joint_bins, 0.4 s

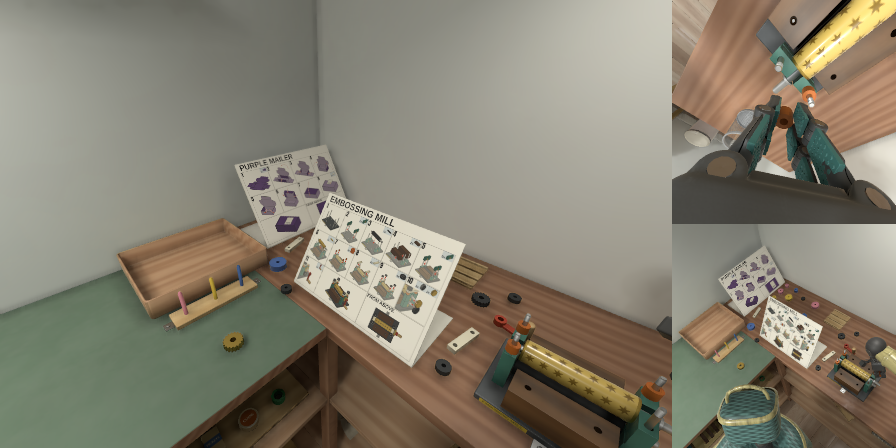R joints 128 51 62 120 101 91 -47, 634 -254 198, 9 -23 -97, 95 32 1, 19. Torso joints 594. Base. Camera 127 49 597, 74 48 -47, 55 -84 0

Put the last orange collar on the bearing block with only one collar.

130 125 130 139 133 127 142 23 128 128 128 128
